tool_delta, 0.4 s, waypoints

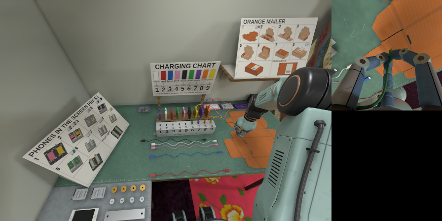R 458 623 416, 6 100 0, 53 -3 -84, 3, tips 0 -4 146, 15 9 144, -4 6 146. Base. Camera 695, 0 71 71, 100 0 0

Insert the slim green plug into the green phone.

R451474430498502415504t500517489i484491490m521485483 B500500500
